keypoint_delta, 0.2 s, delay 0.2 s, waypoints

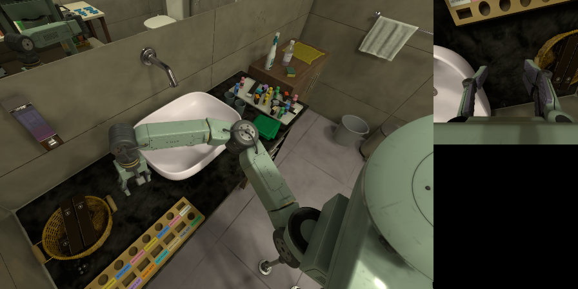R -244 680 340, -7 100 -2, -79 -7 -61, 71. Base. Camera 864, 6 78 62, 100 -7 0

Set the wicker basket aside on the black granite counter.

R487510473468501472506499525 B501500500
